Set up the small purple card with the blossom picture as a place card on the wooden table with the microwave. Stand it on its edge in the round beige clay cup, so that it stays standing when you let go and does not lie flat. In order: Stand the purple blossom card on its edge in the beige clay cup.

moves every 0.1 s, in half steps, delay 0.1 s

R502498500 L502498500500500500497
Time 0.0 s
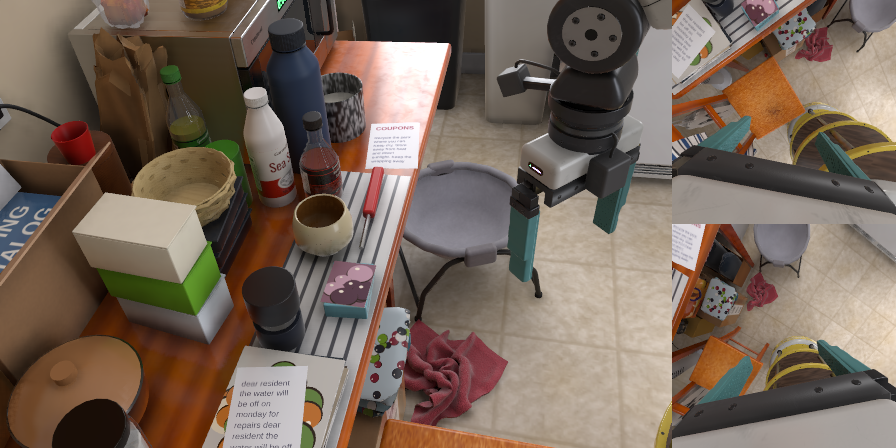C543 R604633467500600500586500551110e673524429 L548632375500600500586500551110e615519338

L492500506
L478506518500502500494
L457510535500508500500
L439514549500516500496
L427516560500524502500
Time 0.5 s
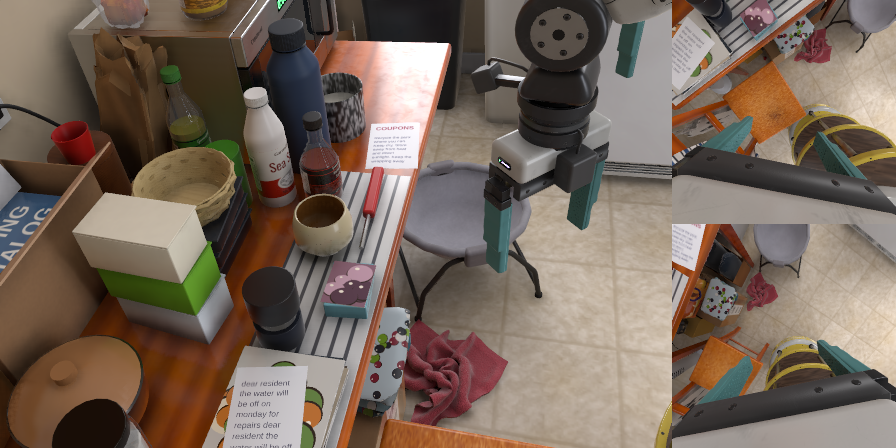C543 R604633467500600500586500551110e673525430 L541634380501600500588499547101e611518350

R504500498 L421518562500530502497
L419520562502534502500
L421522562502536502497
L421520562500538502500
L421520562500536502497
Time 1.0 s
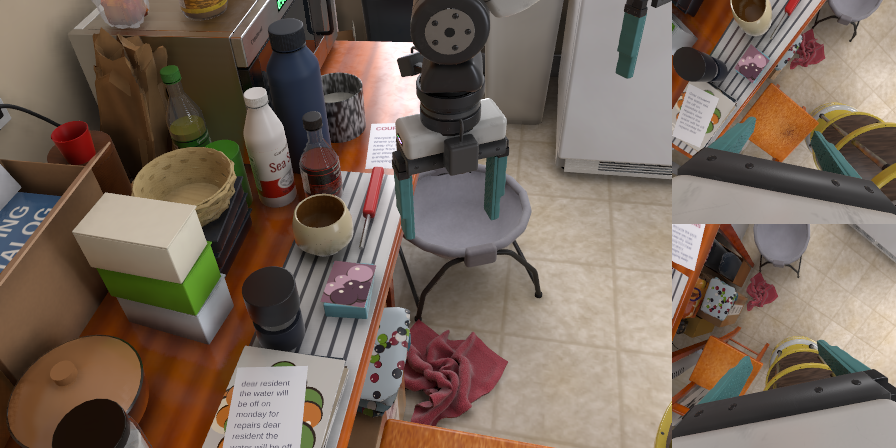C543 R604633467500600500586500551110e673524429 L518640398500600499598500517095e595526383

L423524562502536500500
L423530560502536502497
L429544556502534502500
L437558551502530502497
L451572539502522502500e445570537
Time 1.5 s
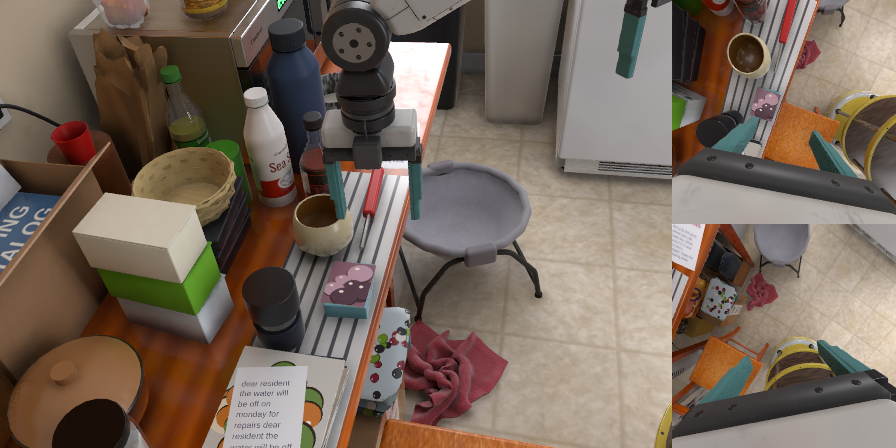C543 R604633467500600500586500551110e673524429 L497651415501600500599499484086e576543397

L467580527500514502496
L480572516
L492554506
L500528500
L502508498
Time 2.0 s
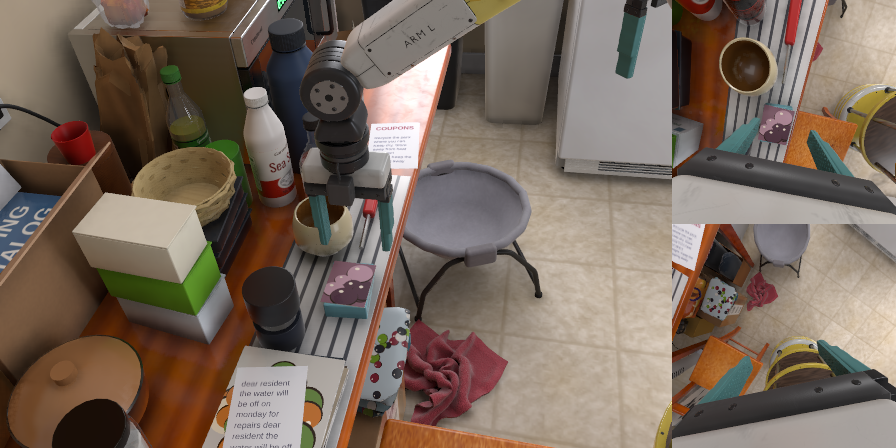C543 R604633467500600500586500551110e673524429 L489670420501600500597499475082e565558404

L502498500
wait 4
L504496498
L506494498
hold
hold
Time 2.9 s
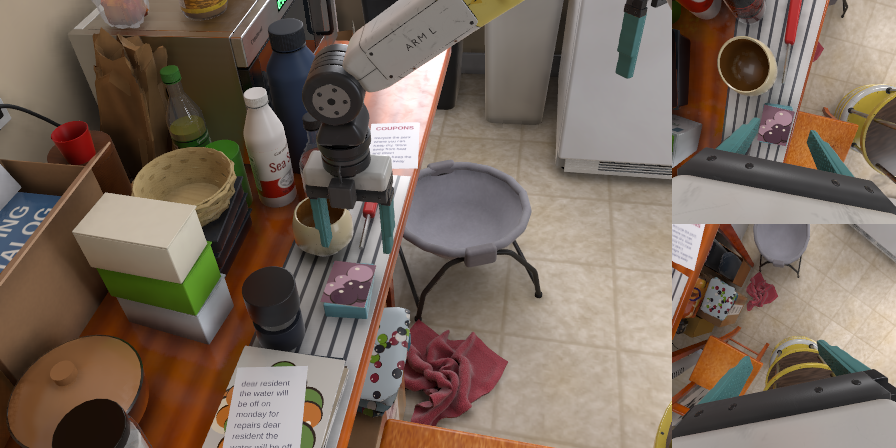C543 R604633467500600500586500551110e673524429 L490670420500600500597500475082e565558404

hold
L498512506
L494526514
R502498500 L491542522
L491552524
L494550516
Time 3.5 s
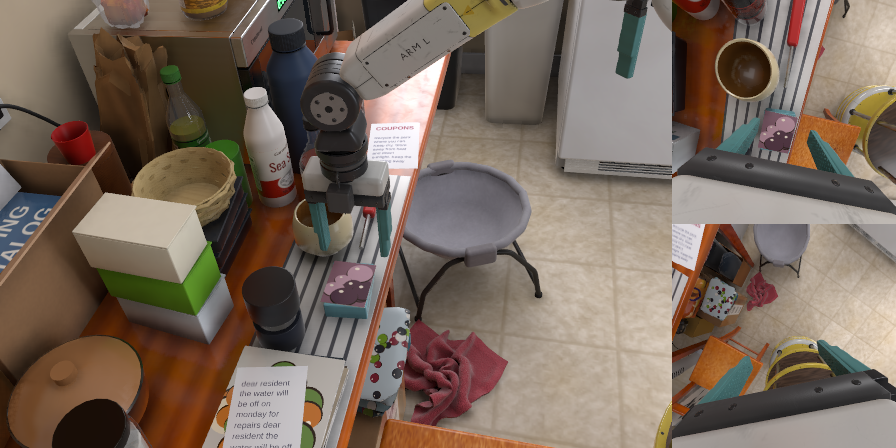C543 R604633467500600500586500551110e673524429 L488675423500600500597500475082e562563406

L500542508
L502532502
L502522500502500502497
L502512498
L502504498500500500500
